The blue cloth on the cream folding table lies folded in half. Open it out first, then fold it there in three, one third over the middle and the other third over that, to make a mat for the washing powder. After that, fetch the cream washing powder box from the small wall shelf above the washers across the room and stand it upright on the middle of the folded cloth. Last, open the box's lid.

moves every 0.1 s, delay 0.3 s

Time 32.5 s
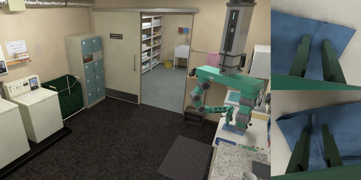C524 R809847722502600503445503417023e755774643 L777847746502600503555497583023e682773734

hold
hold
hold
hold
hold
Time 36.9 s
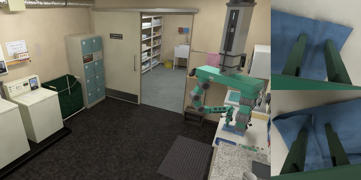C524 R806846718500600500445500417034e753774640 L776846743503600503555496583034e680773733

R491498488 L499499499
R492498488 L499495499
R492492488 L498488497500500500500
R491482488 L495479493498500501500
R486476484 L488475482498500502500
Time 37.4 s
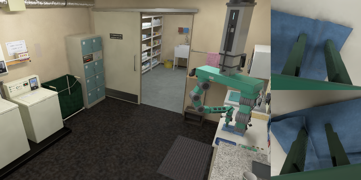C524 R804845715500600500445500417034e750774637 L775846743502600503555497583034e680773733

R480475477 L478475468498500502500
R477480474 L473480462
R479486478 L474486467
R487492487 L484492479
R494496495 L493496490
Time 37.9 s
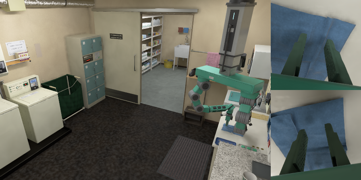C524 R798837707500600500445501417034e745772629 L771837736501600501555499583035e676772733

hold
hold
hold
R502510497501500500493 L497510495500500500493
R503520494502500499500 L494520490501500499500
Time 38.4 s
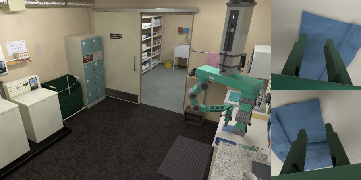C524 R792833701500600500445500417034e741770622 L763833727500600501555499583035e669770735

R504530491502500499500 L491530486502500498500
R504532492502500498500 L491532485503500498500
R503527495502500498500 L494527490
R502518497 L498518495
R500509499 L500509499500500499500
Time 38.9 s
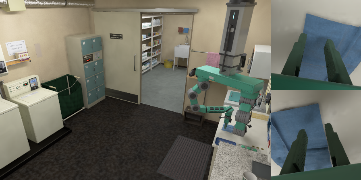C524 R793839699501600502445502417033e739770620 L762839724501600502555498583035e668771736

R500503500
hold
hold
R500502500500500500473 L500502501500500500473
R500503500 L500503501
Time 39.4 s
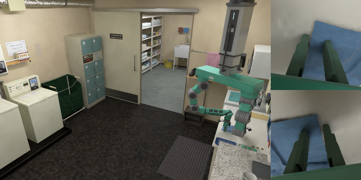C524 R794847698503600503445504417027e738771619 L760847721502600504555496583027e667772737

R500505500 L500505501
R500506500 L500506501
R500506501
R500506501 L500506502
hold
hold
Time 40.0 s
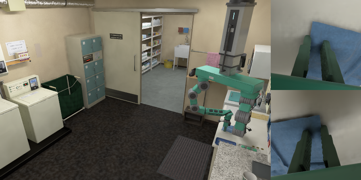C524 R794848698502600503445504417014e738771620 L761848721502600504555496583015e667772736

hold
R500492499499500501500 L498492502499500501500
R503481502498500502500 L500481506498500502500
R508469510497500502500 L506469512497500502500
R513467516497500502500 L511467518497500502500
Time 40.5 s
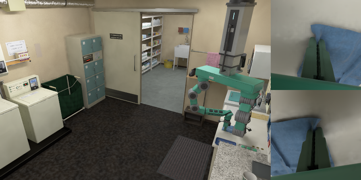C524 R794848698503600504445505417002e738771620 L761848721503600504555495583002e667773737

R518471524 L516472525
R520482529 L519482529
R523494533 L522494533e522498495
R522504533 L523504533
R520513529 L520513529
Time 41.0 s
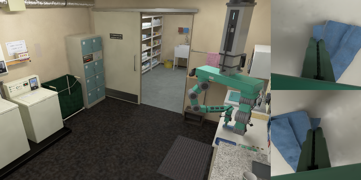C524 R799835705500600500445500417002e743772626 L765835729500600500555500583002e669771735

R516519524 L516519524
R512521517 L511521517
R507519511 L507519511
R503512505 L503512504
hold
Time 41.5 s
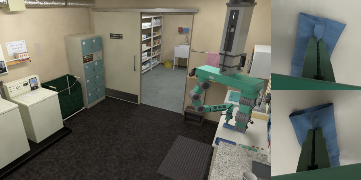C524 R809839719500600500445500417002e753773641 L774839743500600500555500583002e679772733

L500501500
hold
hold
R503500504 L503499505
R506500508 L506500510
R507502511 L509502512
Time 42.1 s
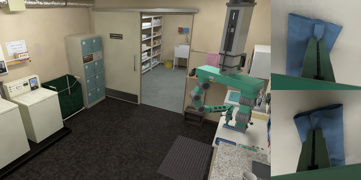C524 R810844721500600500445500417002e755774644 L775844745500600500555500583002e681773733

R507505510 L508505510
L504505506
R501503502
hold
hold
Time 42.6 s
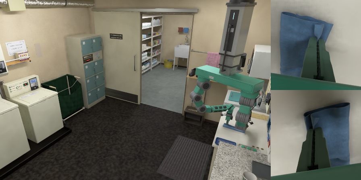C524 R812845724500600500445500417002e758773647 L778845749500600500555500583002e684773734

hold
R500499500500500500532 L500500500500500500532
R501498500 L500499500
R502498502 L501499502
R503499505 L503499504
R506501509 L506500509
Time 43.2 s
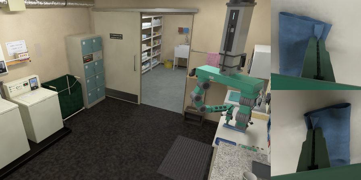C524 R812845725500600500445500417002e758773648 L778845749500600500555500583002e685773734

R509502513 L509501513
R511503516 L512502516
R512502517 L512503517
R511501516 L511501516
R509498513 L509498514
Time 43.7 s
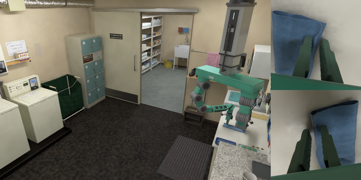C524 R814845727500600500445500417024e760773651 L780845752500600500555500583021e687773735

R506490509 L506490509
R502480504 L502480504
R498468497 L498469497
R494463491 L494463492
R493466489 L493466489
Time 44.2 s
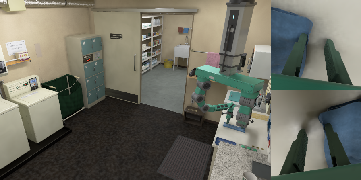C524 R819844734500600500445500417034e765771658 L785844759500600500555500583034e693772736

R493475491 L493475490
R496487495 L496487494
hold
R500500499
hold
